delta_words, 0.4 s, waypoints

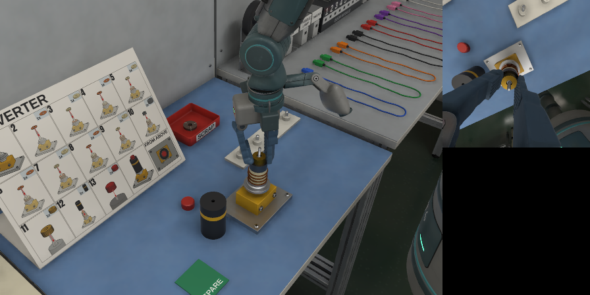R 95 603 707, 7 100 2, 99 -7 13, 26. Base. Camera 748, 0 64 77, 100 -1 0

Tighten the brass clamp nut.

R left 4 down 1 near 11 tipnear 1 cw 52 tipleft 1 close 10 B500500500
